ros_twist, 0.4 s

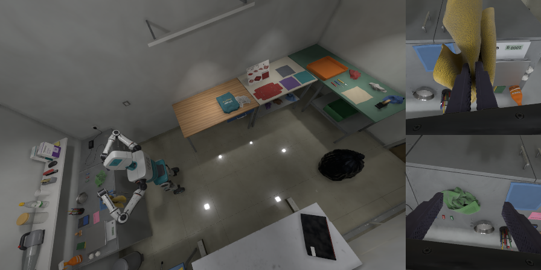R 452 -197 382, 50 0 -87, 0 100 0, 100. L 410 243 431, 46 8 -88, -18 98 0, 8. Base. Camera -726 715 1852, -3 -48 -87, -93 35 -16

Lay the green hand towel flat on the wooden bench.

right_twist: {linear: {x: 0.000, y: 0.000, z: 0.000}, angular: {x: 0.00, y: 0.00, z: 0.00}}
right_gripper: {position: 0.100}
left_twist: {linear: {x: 0.000, y: 0.000, z: 0.000}, angular: {x: 0.00, y: 0.00, z: 0.00}}
left_gripper: {position: 0.005}
cmd_vel: {linear: {x: 0.027, y: 0.000}, angular: {z: 0.000}}
